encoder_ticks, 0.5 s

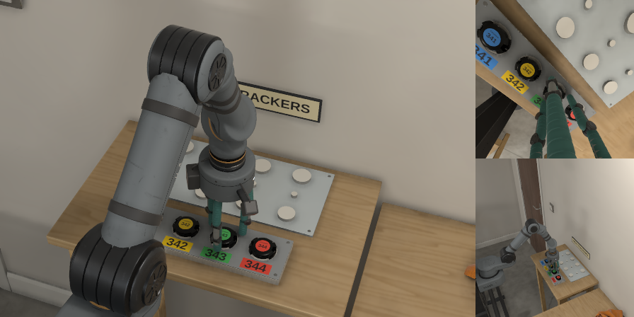R joints 7 -2 40 114 -2 28 -107, 567 -40 32, 2 4 -100, 100 -1 2, 57. Torso joints 855. Base. Camera -305 -361 1104, 69 23 -69, 33 -94 1
2128,2028,2509,3344,2029,2372,832,57,855,0,0,2048

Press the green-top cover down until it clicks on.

2119,2031,2496,3340,1994,2395,859,57,855,0,0,2048
